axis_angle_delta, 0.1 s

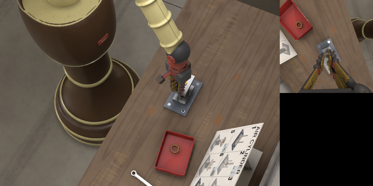R 600 13 139, 1 -1 -100, -98 20 -1, 14. Camera 1104 -602 1767, -34 28 -90, 75 66 -8

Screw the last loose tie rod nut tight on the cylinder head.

position: 0.0 0.0 0.0; rotation: 0.18 0.27 0.95 1.1; gripper: 1.9
